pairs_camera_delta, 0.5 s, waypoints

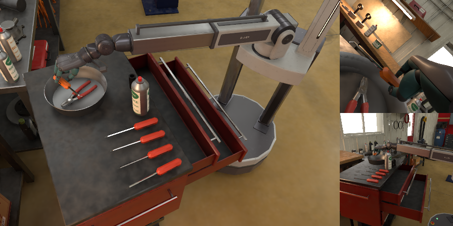R -437 -131 1094, -57 60 57, -68 5 -73, 6, tips 15 26 122, 16 62 122, 7 32 72, -8 29 66, -17 31 57. Camera 1902, 6 -59 -80

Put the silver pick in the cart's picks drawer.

position x=+6 y=-20 z=-24 grip=-6 thumb thumb_x=+1 thumb_y=+18 thumb_z=-5 index index_x=+2 index_y=-12 index_z=-3 middle middle_x=+0 middle_y=+0 middle_z=-1 ring ring_x=+0 ring_y=+0 ring_z=-1 little little_x=+0 little_y=+0 little_z=+0
